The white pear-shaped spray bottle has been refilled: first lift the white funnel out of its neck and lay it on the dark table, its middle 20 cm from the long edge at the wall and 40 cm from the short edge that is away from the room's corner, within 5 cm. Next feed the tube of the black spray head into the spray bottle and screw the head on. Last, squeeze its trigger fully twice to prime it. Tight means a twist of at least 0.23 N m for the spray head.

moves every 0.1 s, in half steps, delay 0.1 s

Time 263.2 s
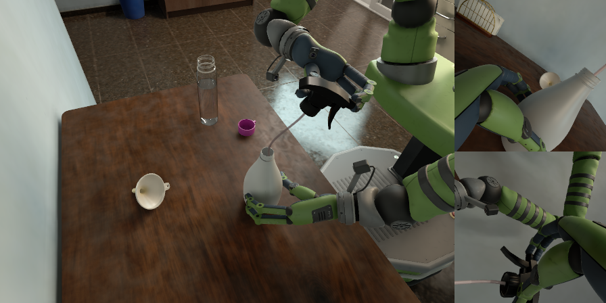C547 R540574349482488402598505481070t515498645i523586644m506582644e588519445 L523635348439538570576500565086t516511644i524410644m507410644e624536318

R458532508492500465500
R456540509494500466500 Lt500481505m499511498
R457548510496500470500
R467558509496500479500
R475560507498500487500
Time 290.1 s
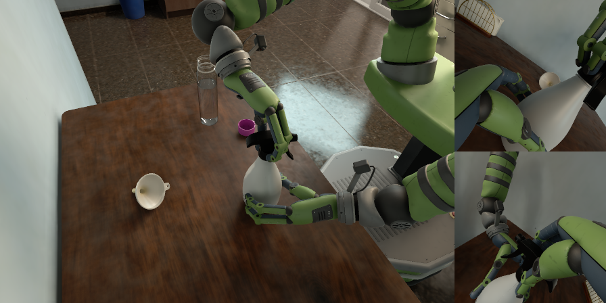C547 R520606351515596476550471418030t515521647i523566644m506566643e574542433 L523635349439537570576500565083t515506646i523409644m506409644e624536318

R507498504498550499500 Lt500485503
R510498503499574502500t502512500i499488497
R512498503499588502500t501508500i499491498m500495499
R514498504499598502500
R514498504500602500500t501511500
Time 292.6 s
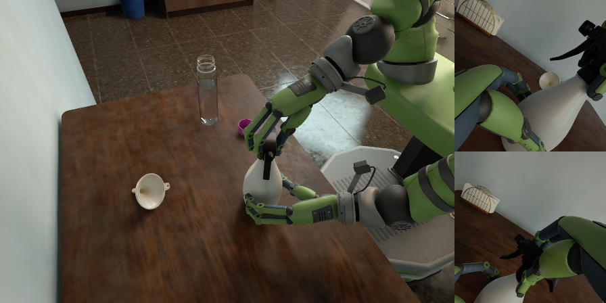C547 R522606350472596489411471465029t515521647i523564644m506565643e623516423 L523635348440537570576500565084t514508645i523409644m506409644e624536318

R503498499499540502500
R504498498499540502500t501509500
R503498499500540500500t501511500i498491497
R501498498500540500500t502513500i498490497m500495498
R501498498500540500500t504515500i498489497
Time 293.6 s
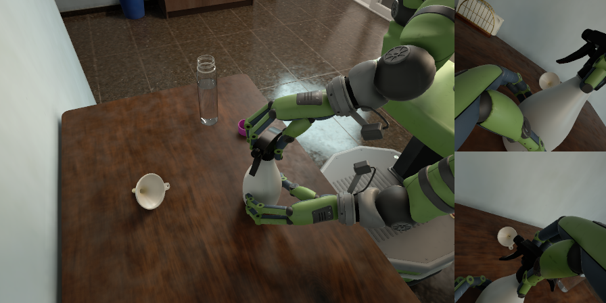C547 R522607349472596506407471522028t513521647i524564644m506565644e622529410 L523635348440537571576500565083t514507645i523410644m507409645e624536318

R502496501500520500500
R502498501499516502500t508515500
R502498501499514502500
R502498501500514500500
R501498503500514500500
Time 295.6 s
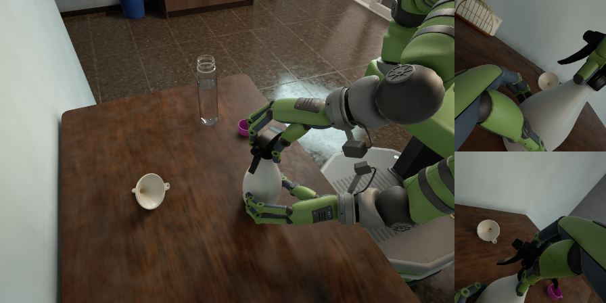C547 R522606349475596516418471549026t515522647i524562644m506566644e616542403 L523635349440537571577501564082t515507645i523410644m506409644e624536318

R499498502499528502500i498493497
R499498502500522500500
R501500503500514500500
Lt504485503
Rt502513500i499496499
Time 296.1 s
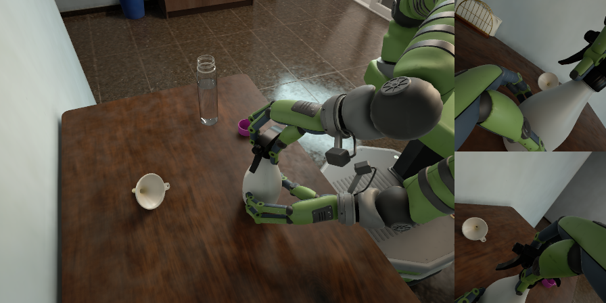C547 R522606348478596519427471562024t517523648i523560643m506566644e611550400 L523635349440537571577502564082t514507645i524410644m506409644e624536318

hold
hold
R501498503500500500500
hold
hold
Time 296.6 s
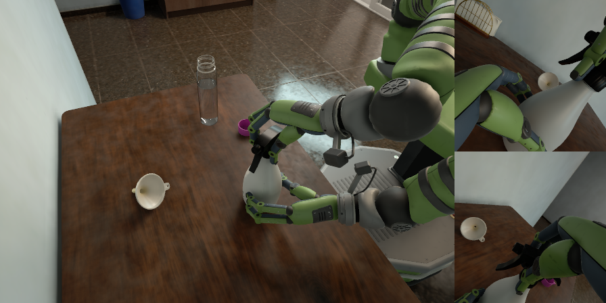C547 R521606348478596519427471562024t516524648i523560643m506566644e610551400 L524635349440537571577502564083t515508645i524410644m506410644e624536318

Rt501512499m499491496
Rt501507500i499497499m500495498
Rt500501500i500499500m500499500
Rt500499500i500501500m500501500
Rt501499501i500502500m500501500
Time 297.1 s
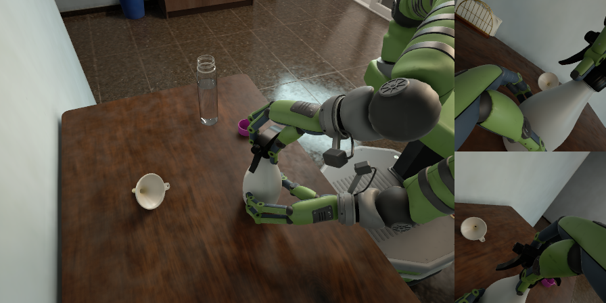C547 R521606348478596520427471562026t516523647i523561643m506567645e610551400 L523635349440537571577502564083t515508645i524410644m506410644e624536318

Rt501498501i500502500m500501500
Rt500497501i500502500m500502500
Rt499492499i499507500m500505499
Rt499491498i499508500m500503499
Ri499508500m500500499
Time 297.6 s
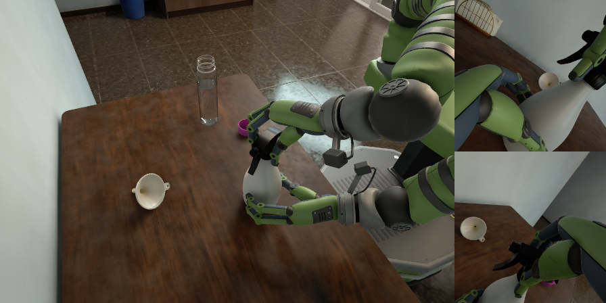C547 R521606349478596520427471562038t516516648i523567644m506572644e610551400 L523635348440537571576501565082t517507645i523410644m506410644e624536318

Rt499497499i500502500
Lt500484503m500509499
Ri501498500
Rt500499500
hold
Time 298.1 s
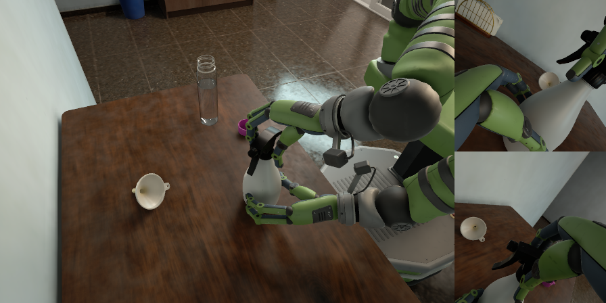C547 R521606349478596520427471562044t515512646i523571644m506571643e610551400 L523635348440537571576501565082t517507645i523410644m506410644e624536318

Lt499484503
hold
R502498504500494500500t500501500i500499500
R508500507497476501500t500505501i499497500m500499500
R510502510497454501500t500500499i499500500
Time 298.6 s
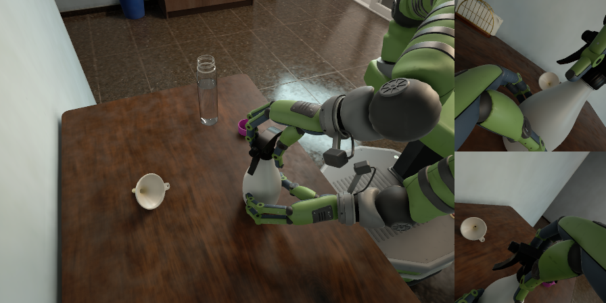C547 R521606349478596519426471560044t515512646i523570644m506571643e612548401 L523635349440537571576501565083t515507645i523410644m506410644e624536318

R513500514497432501500t500499499i500501500
R509500512500418500500
R507500511500420500500t500498500
R507502508500430500500t500503500i500497500m500498500
R506500506498456499500t500509500i500492500m500492500
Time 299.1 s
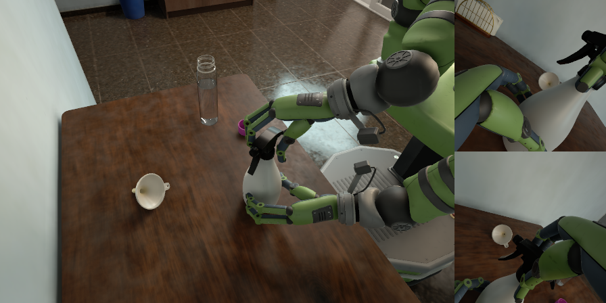C547 R522607350471596505406471516042t515513646i523570644m506570643e624525412 L523635349440537571576501565083t515507645i523410644m506410644e624536318

R504498505t500512500i500492500m500489500
R503498502500494500500t499500500i500499500m500501500
R502500501500498500500t500509501i499494497m500499498
Rt500520500i498487495m500495496
Rt501529499i498482494m499491497
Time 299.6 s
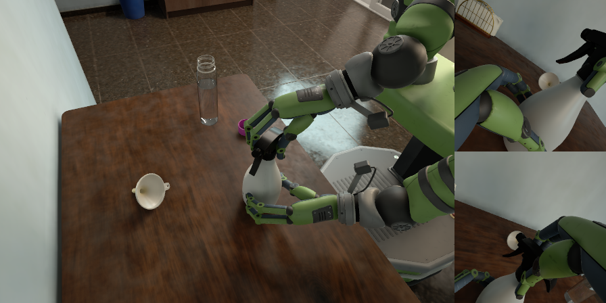C547 R523607350471596500404471502031t516520647i523567643m506567643e625523415 L523635348439537570576501565083t515507645i523410644m506410644e624536318

hold
Rt501527498i498480494m500489497
hold
hold
hold
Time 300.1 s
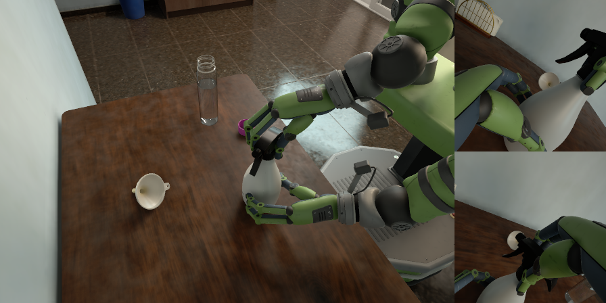C547 R523607350471596500404471503028t515523647i523566643m506566643e625523415 L523635349439537570576501565082t515507645i523410644m506410644e624536318

R502500501500510500500
R503500499500522500500
R501498498500532500500
R501498498500536500500
R501498498500538500500t505526498i497482494
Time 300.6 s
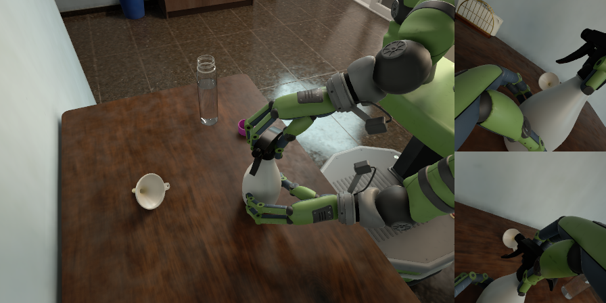C547 R523607350471596503405471513027t513523647i524565643m506566644e624526412 L523635349440537570576501565082t515507645i523410644m506410644e624536318

R501498498500536500500
R501498498500534500500t508526499m499488496
R501498498498530499500
R503500499498524499500t510526498
R503500499498518499500 Lt502489502i499508499m500504499
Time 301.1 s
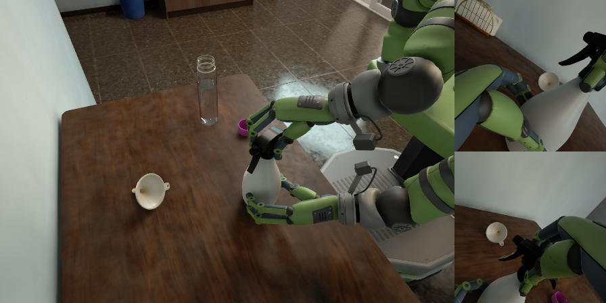C547 R523607349473596511412470538027t511524647i524565643m506567644e620536405 L524635348440537571577501564076t514504645i523413644m506414644e625536318

R503500499498512499500 Lt502491502i500506499
hold
Lt502492502i500505500m500502500
hold
Rt510526499m500487495
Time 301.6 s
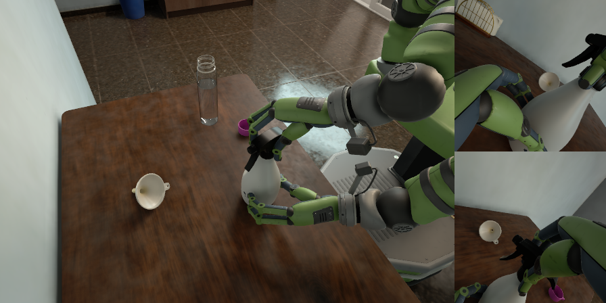C547 R523606349473596513415470544027t512524647i524565643m506567644e620537404 L524635348440537571577501564076t514504645i523413643m506414644e625536318

L501498503500500500500
hold
Lt501494502i499504500
Lt501496502i499503500m500501500
Lt501496501
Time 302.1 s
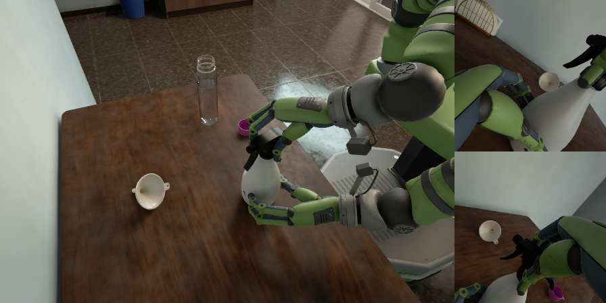C547 R523606349473596513415470544027t514524647i524565644m506567644e620537404 L524635348441537571577501564074t515504645i523413644m506415644e625536317

Lt500498500i500501500
Lt500500499i501500500m500499500
Lt500501502i500499500
Lt501495502i500498500m500497500
Lt501500500i500497500m500497500
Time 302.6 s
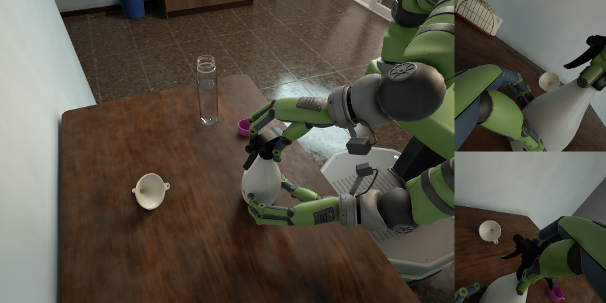C547 R523606349473596513415470544027t516524647i524565644m506566644e620538404 L524635348440537571577501564078t514506646i523412644m506414644e625536317

Lt501503498i500496500m500495500
Lt501501499
Lt501505497m500498500
Lt501500497
Lt501502497
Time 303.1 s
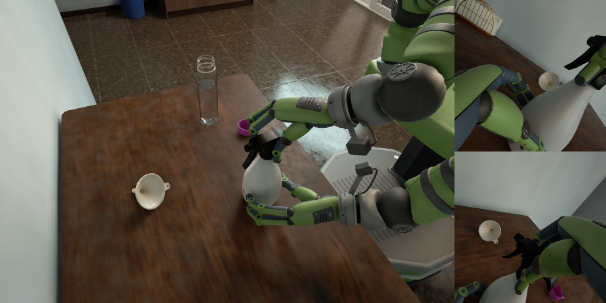C547 R523606349474596513415471544027t518524647i524565644m506566643e619538404 L524635348440537571577501564087t514510644i523408644m506409644e625536317

R501502503t502526498i497481493m500489496 Lt501499499
Lt501504498
Lt501503498
Lt500507497
Lt501502499
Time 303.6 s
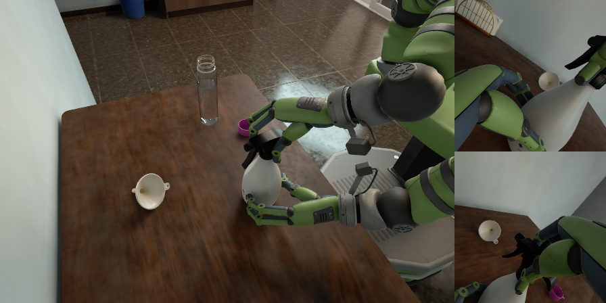C547 R523606349474596513415471544027t518524647i523566644m506566643e619538404 L524635348440537571577501564086t515510643i523408644m506409644e625536317

Lt501503499
Rt501526498 Lt501500498
Lt501499500
Lt500502499
Lt500502498
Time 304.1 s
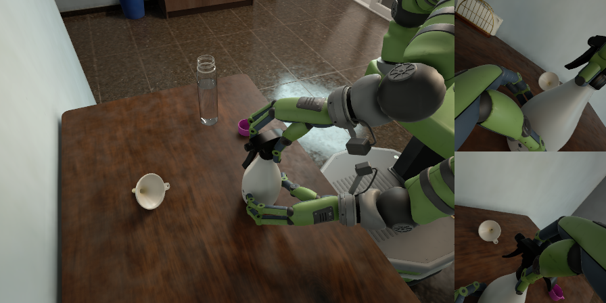C547 R523607349474596513415471544027t516524647i523566644m506566643e619538404 L524635348440537571577501564086t515510643i523408644m506409644e625536318

Lt499506498
Lt500502499
Lt499502499
Lt500499502i500497500m500498500
Lt500498500
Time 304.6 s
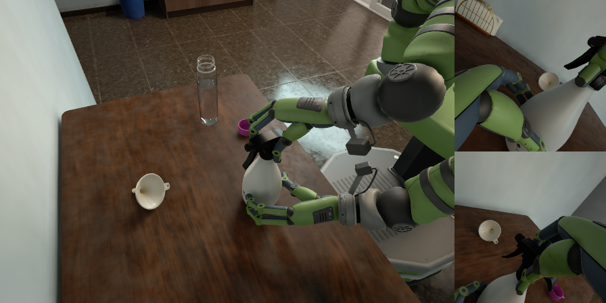C547 R523607349474596513415471545027t516524647i523566644m506566643e620538404 L524635348440537571577501564089t515512642i523408644m506409644e625536318

Lt500499499i500498500
R501500503 Lt499504498
Lt500500499
Lt500502499
Rt501526499i497481494m500490497 Lt500498502
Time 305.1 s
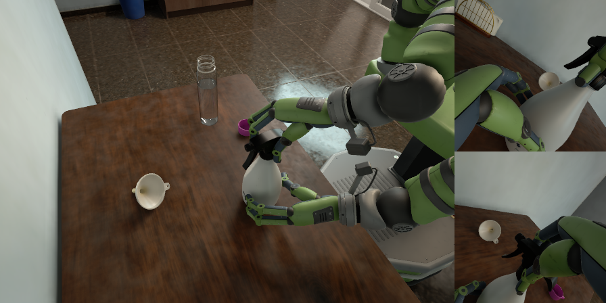C547 R523607349474596513415471545027t516524647i523565644m506566643e619538404 L524635348440537571577501564091t514512642i523405644m506407644e625536318

Lt500501499
Lt500500499
Lt500501499
Lt500501498
Lt500502498
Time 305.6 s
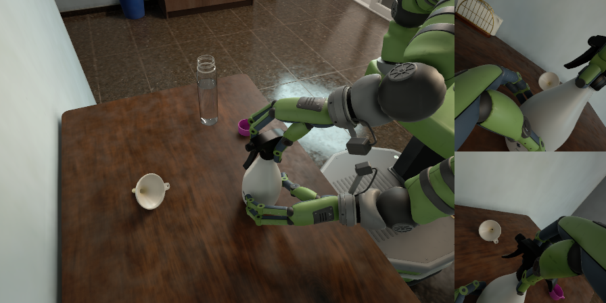C547 R523607349474596513415471545027t515524648i523565644m506566644e619538404 L524635348440537571577501564090t514511642i523405644m506407644e625536318

Lt500500499
Lt500503498
Lt500502498
Lt500504497
Lt501501499
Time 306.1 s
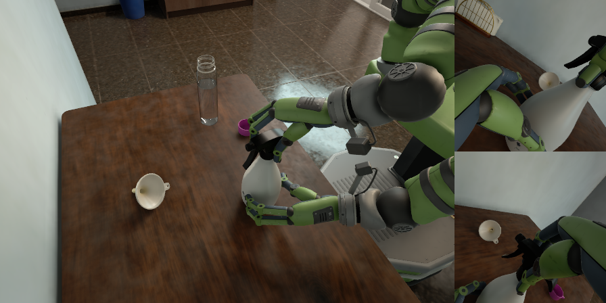C547 R523606349474596513415471545027t515524648i523565644m506566644e619538404 L524635348440537571577501564088t515510643i523405644m506407644e625536318

Lt500504498
Lt500502498
Lt500504497
Lt500501499
Lt500504498
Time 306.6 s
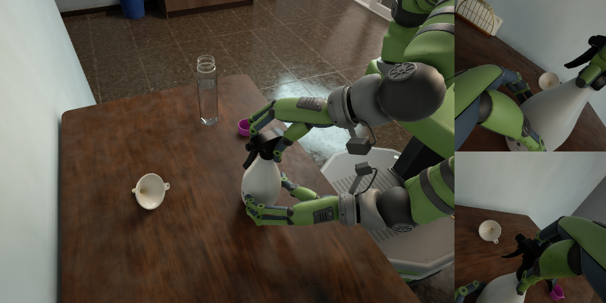C547 R523606349474596513415471545027t515524648i523565644m506566644e619538404 L524635348440537571577501564088t515509643i523405644m506407644e625536318

Lt500502498
Lt500504497
Lt500501499
Lt500504498
Lt500499498i500502500m500502500
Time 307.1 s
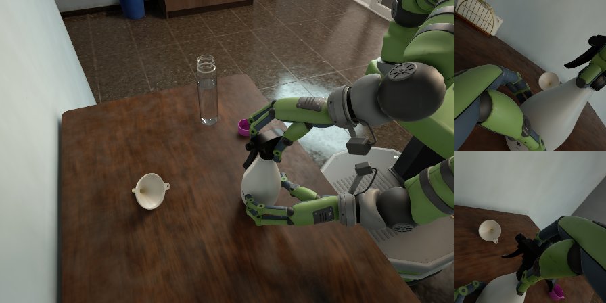C547 R523606349474596513415471545027t515524648i523565644m506566644e619538404 L524635348440537571577501564088t515509643i523405644m506407644e625536318

L498498503500498500500t500505499i500497500m500495500
L495498509501496498500t500505498i500501500m500499500
L492498514t500509498i500497500m500495500
L491498520t501507499m500498500
L488500521t501506499i500497500
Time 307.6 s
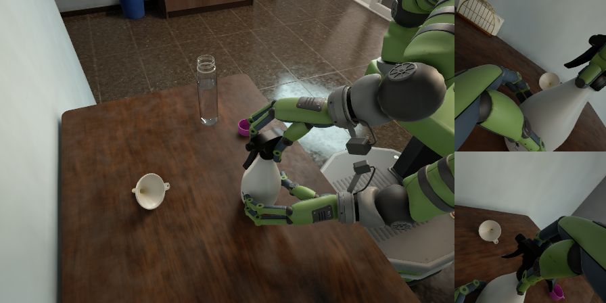C547 R523606349474596513415471545027t514524648i523565644m506566644e619538404 L523635349439537570576500565094t515514642i523405644m506404644e624536318

L489500519t500503501
L492500514t500499502
hold
Lt499499499
Lt499499499
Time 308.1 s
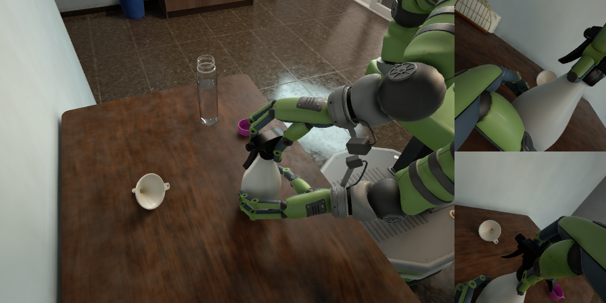C547 R523606349474596513415471545027t514524648i523565644m506566644e619538404 L521635352439537570576500566100t516517644i523402644m506402644e622536320

hold
Li500501500m500501500
L503498502t500499500
L504498500t500499502i500502500
L505498499t500498502i500503500m500503500
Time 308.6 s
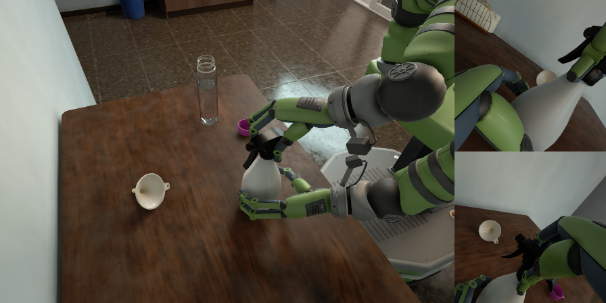C547 R523606349474596513415471545027t514524648i523565644m506566644e619538404 L521635352439537570576500566097t515515643i523403644m506403644e622536320

L505498499t500496503i500501500m500501500
L505498499t500493502i500504500m500502499
Rt503525497i498482494 Lt500489502i499506500m500503499
Lt500491502
Lt500506499i500499500m500502500
